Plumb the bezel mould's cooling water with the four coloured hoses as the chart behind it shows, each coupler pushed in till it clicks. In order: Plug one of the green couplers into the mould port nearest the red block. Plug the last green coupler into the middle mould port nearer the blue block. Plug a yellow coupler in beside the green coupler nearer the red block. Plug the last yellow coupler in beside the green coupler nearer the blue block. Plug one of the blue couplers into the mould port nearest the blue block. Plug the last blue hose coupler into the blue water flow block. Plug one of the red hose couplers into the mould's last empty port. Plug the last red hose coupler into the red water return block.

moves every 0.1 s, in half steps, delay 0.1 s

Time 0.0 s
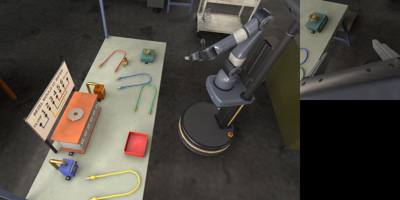C552 R588725530476566571590487542110e669639510

hold
B502502500
B507506500
B515512500
B522519500
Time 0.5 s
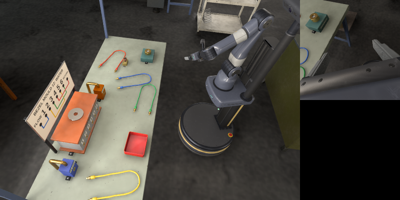C552 R586725527476566571590487542110e666639507

B529525500
B535530500
B540534500
B545538500
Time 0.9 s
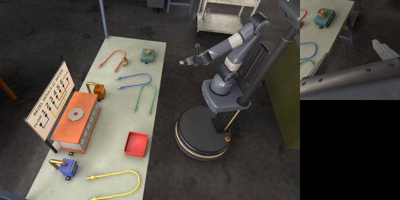C552 R571725510476566571590487542110e654639493

R498500499 B548541500
B551543501
B552545501
B553545500
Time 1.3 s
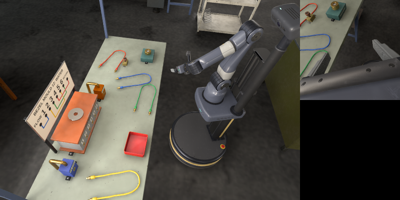C552 R552725487476566571590487542110e636639471

B552544500
B551543500
B548541500
B545539500
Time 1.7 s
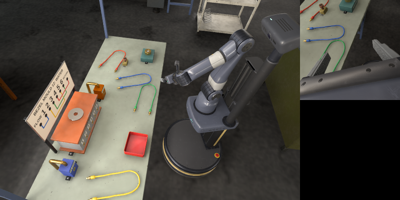C552 R534725466476566571590487542110e617639449

B540534500
B534529500
B528524500
B522519500
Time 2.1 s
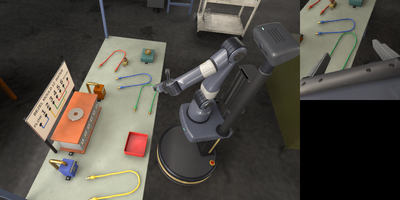C552 R522725451476566571590487542110e604639433

B515513500
B508506500
hold
hold
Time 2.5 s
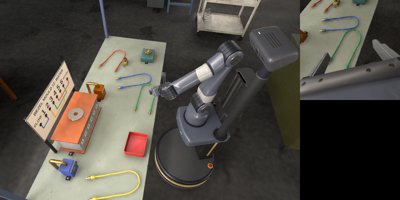C552 R519725449476566571590487542110e600639429

hold
hold
R497502500500500500496
R488512505500494497500
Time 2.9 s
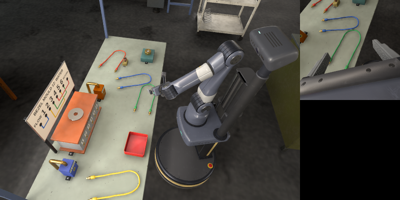C552 R519725449476566571590487542106e600639429

R477524509501486496495
R471528509500476497500
R469524505499468502496
R473518503499464504500
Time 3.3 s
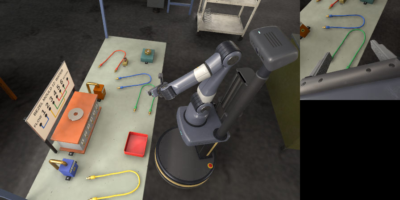C552 R514730450466567567582485556097e598639428

R477516502499462504496
R479516500499462504500
R479516500499462504496
R479514500497462503500
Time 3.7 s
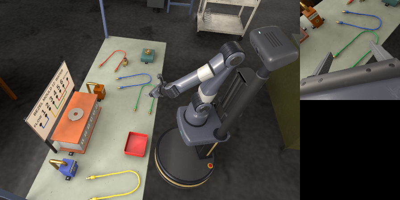C552 R508734450445566551560488579089e603639427

R480514501499460502496
R480516501500462500500
R480518499500462500496
R479518497498462499500
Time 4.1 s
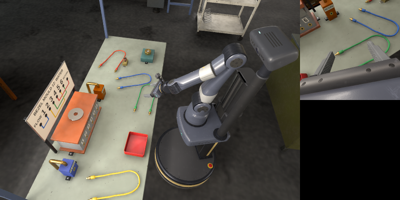C552 R504737450434566536538489592081e603639424

R480518499500462497496
R480518499500462497500
R482518500497462497496
R482518500497462497500
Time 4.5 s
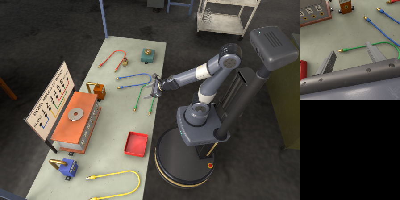C552 R500742450428568512507490599073e596639423

R483518498497462497496
R484516497496462499500
R486516498494462498496
R486516498494464498500
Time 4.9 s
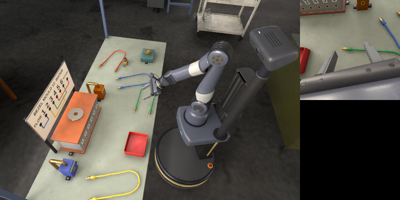C552 R497745449428569492482492598065e585638428

R486516498496464499496
R486514498494462500500
R486514498494462500496
R489514498494462500500
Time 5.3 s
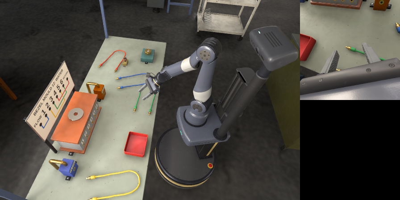C552 R494749449434569470455496589057e574640437

R489514498493462502496
R490514499493462502500
R490514499495462503496
R491514498495464503500
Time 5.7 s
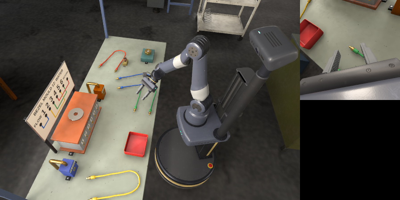C552 R491752448446566447429499571049e563645447

R491514498496462502495
R490514499496462502500
R490514499495462503500
R492514501495462503500
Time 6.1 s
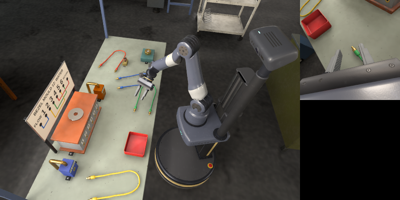C552 R489755448460563433414500551044e553651455

R492516501496462502500
R487518502496464502500
R485522505497468503500
R483524507499476502500
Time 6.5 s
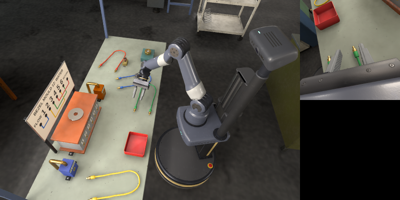C552 R486760449481561423403500524044e544659461

R482522506500484500500
R489512501
R497504500
hold
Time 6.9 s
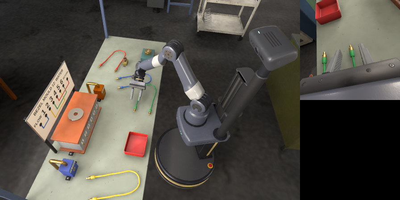C552 R484763449484561422402500520044e539663463

hold
hold
hold
R503498500
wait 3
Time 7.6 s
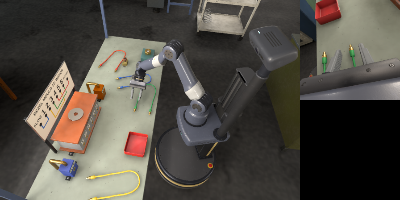C552 R484762450484561422402500520044e539663463

R502526489500498500488
R503556479
R503568476
R501562477
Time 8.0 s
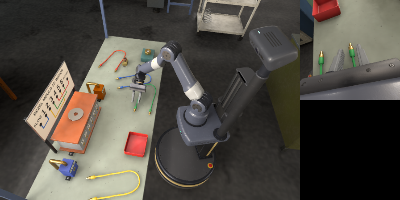C552 R485774445485561422402500519032e535667465

R500550482
R501536487
R501518496
R501506498
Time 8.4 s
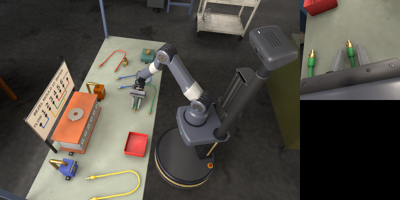C552 R485780443485560422402500519032e531672466

hold
R500502500502500501468
hold
R497502500502500501500
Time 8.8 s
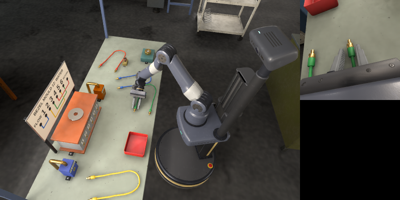C552 R485780443485560422402500519020e531672466

hold
hold
hold
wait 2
R497476500502500504500
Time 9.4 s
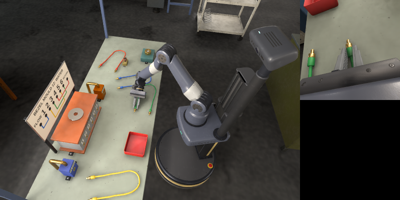C552 R485780443485560422402500518015e531672466

R496446502503502505500
R497416503506502508500
R497400503506504511500
R495390503505510512500
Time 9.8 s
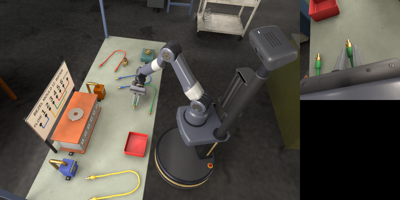C552 R484764444480562424402493520015e539661460

R495386503502514513500
R495384503501516511500
R493386502498520509500
R492384503495522509500
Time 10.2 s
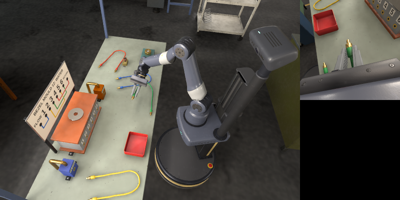C552 R482737445464560429407485535015e555648450

R492386503492524509500
R492386503494526510500
R490384505492528512500
R492384506494528513500
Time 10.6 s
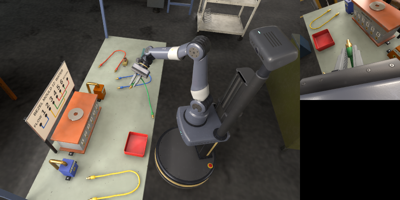C552 R480715446448554434416481551015e570642440

R492386506496526517500
R490382505496526520500
R490384505496526520500
R491382508496526523500
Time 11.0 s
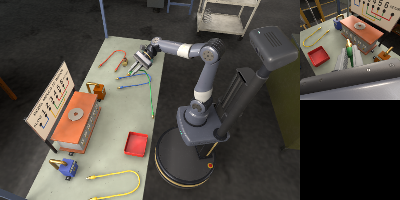C552 R478690447429544445431473567015e584639430

R491382508496526526500
R489382509496526529500
R486382509497526531500
R481386510495524533500
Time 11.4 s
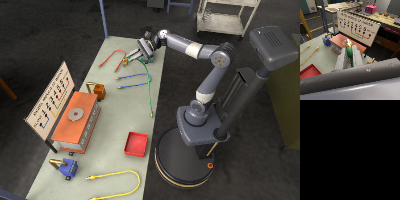C552 R475661449411523461455462580015e594639422

R474388509494524532500
R458396514492524530500
R443408517491524529500
R421446518486522522500
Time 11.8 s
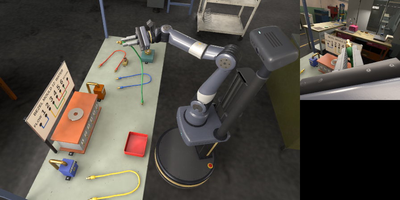C552 R464640452403501477478460589015e595639422

R408490515482522511500
R419546504479524500500
R446586493478526492500
R472610484480528483500
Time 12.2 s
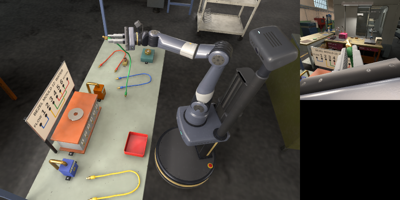C552 R450649452400498493493473596015e587638427

R489614480483526477500
R500616476484526473500
R505614476486524470500
R509616474489520470500
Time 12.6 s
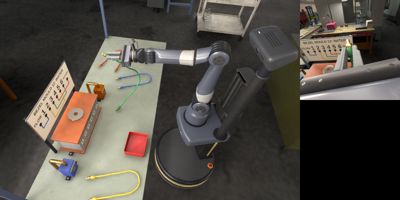C552 R449676447403520513509484598015e586638426

R512622474489518467500
R511620472489514467500
R511622469492510467500
R508620470495506466500
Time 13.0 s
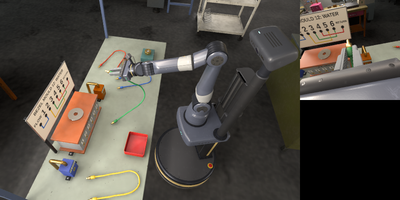C552 R451698441411541519515487598015e581639426

R504616474496502470500
R500612476497500473500
R496604478497498479500
R493588483499498489500
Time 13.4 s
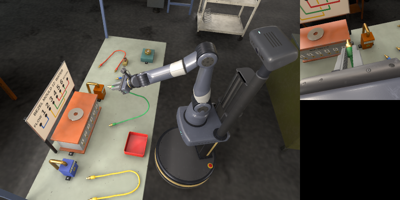C552 R451722436421558519514486598015e568641426

R492574488
R488564490
R487564491
R481570494
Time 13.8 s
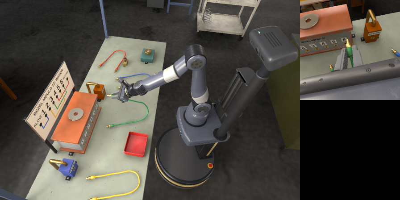C552 R449738433422559519513485598015e556644425

R476578495
R467590495
R461598496
R457594497
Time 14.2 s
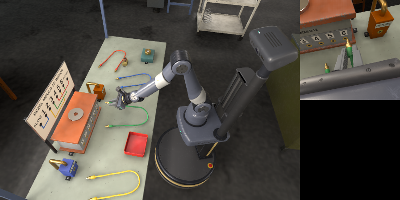C552 R442757432422559519513485598015e538654424

R456582499
R460558500
R466532502500502500500
R482510503
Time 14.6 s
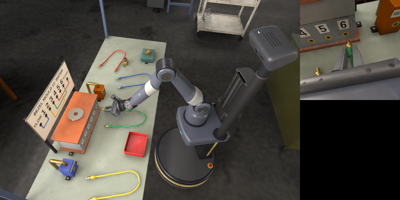C552 R433771432422559519513486598015e525665424

R496500502
hold
hold
hold
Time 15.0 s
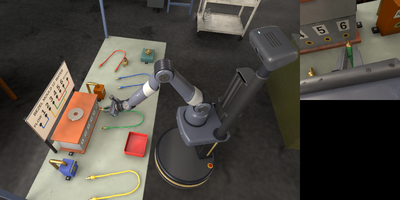C552 R432771432422559519513486598015e525665424

hold
R493498499
R484500497
R481500497
R483498501
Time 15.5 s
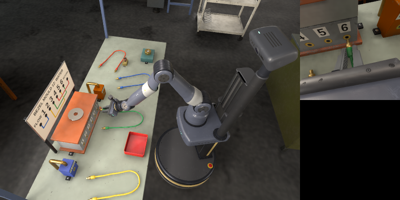C552 R429771432422559520514485598015e523666424

R485496503
R486498504
hold
hold
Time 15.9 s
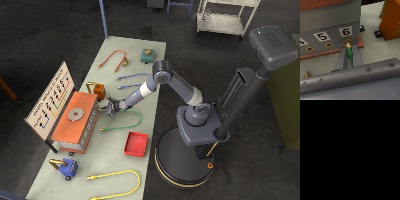C552 R427771432422560520513485598015e522667424

R485498503
R472498505
R464498505
R459498507
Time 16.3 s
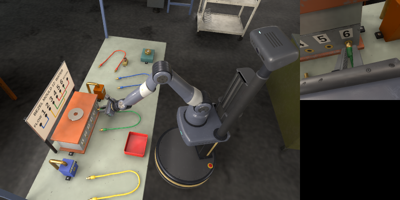C552 R425771432423561520514486598015e522668424

R459498507
hold
hold
hold
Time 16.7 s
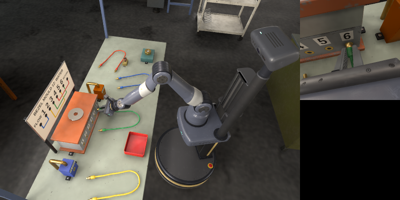C552 R424771432423561520513486598015e521669424

R486498504
R499498502
R503498500
R502498501
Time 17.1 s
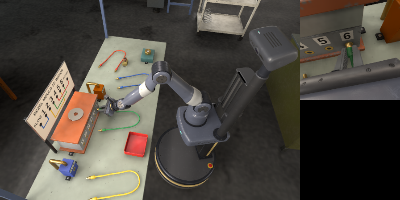C552 R424771432422560519513486598015e521668424

R502498501
hold
R502498501500500500517
hold
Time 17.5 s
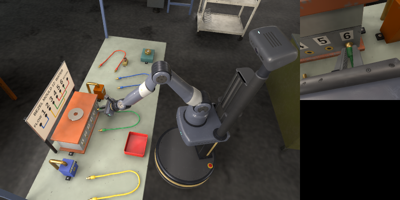C552 R424771432422560519513486598026e521668424

hold
hold
R504496501
R514482499
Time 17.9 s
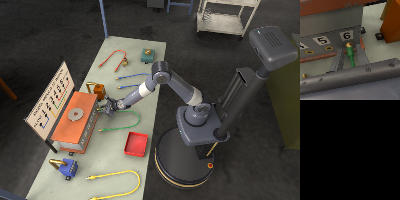C552 R425771432422560519513485598032e522668424

R528466495499500502506
R542448486499498502500
R548442472497496503512
R543452447493492505500
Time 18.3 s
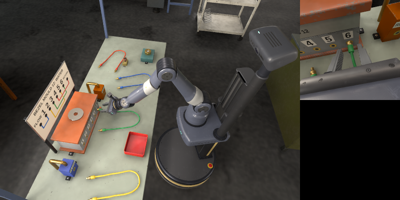C552 R433760428421558517512488599045e531660423

R536474425489488506500
R525502413488488505500
R515526412488488505500
R509542423489488504500
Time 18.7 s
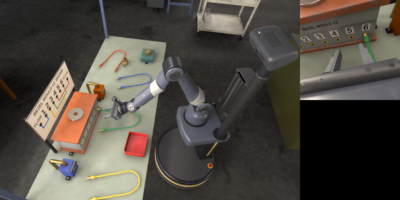C552 R438761411418556506504495600045e534658417

R507548440490490502500
R505542457494494500500
R505530473497496500500
R503514487
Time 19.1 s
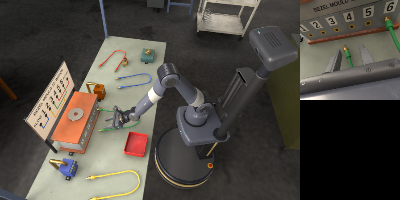C552 R439770401417556499499500600045e528663412

hold
R502498501
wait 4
R502498504
hold
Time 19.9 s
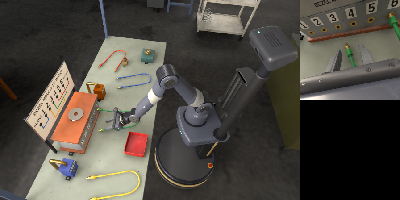C552 R439770401417556499499500600045e528663412

hold
hold
R491512492500498500487
R482526484
R481534486
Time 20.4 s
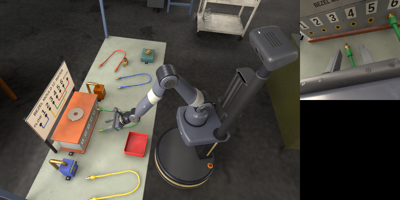C552 R437773399417556498498500600035e526666411

R485534493
R490530496
R494522498498498499500
R497512500
